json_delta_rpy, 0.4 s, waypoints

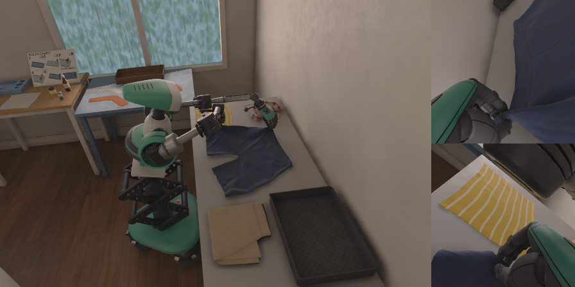R 430 221 72, 0 -1 -100, 9 100 -1, 0, tips 15 42 122, 21 57 125, 4 58 125, -13 52 122, -27 54 109. L 768 144 57, 23 2 -97, -47 88 -9, 0, tips 16 -44 122, 21 -59 125, 4 -59 125, -13 -55 121, -27 -57 110. Base. Camera 287 -1359 1173, 6 78 -62, 99 -13 -6

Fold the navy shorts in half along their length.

{"right": {"position": {"x": 0.1, "y": -1.3, "z": 0.5}, "thumb": {"thumb_x": 3.2, "thumb_y": 22.8, "thumb_z": -11.1}, "index": {"index_x": -0.8, "index_y": -14.9, "index_z": -6.2}, "middle": {"middle_x": 0.6, "middle_y": -8.8, "middle_z": -4.0}, "ring": {"ring_x": 0.1, "ring_y": 0.4, "ring_z": -0.2}, "little": {"little_x": 0.2, "little_y": 0.8, "little_z": 0.0}}, "left": {"position": {"x": -0.1, "y": -1.5, "z": 0.3}, "thumb": {"thumb_x": 0.3, "thumb_y": -4.3, "thumb_z": -1.3}, "index": {"index_x": -0.2, "index_y": 5.7, "index_z": -2.1}, "middle": {"middle_x": 0.2, "middle_y": 2.4, "middle_z": -1.0}, "ring": {"ring_x": 0.0, "ring_y": 0.1, "ring_z": 0.0}, "little": {"little_x": 0.1, "little_y": 0.0, "little_z": 0.0}}, "base": {"forward": 0.0, "left": 34.0, "turn_left": 0.0}}
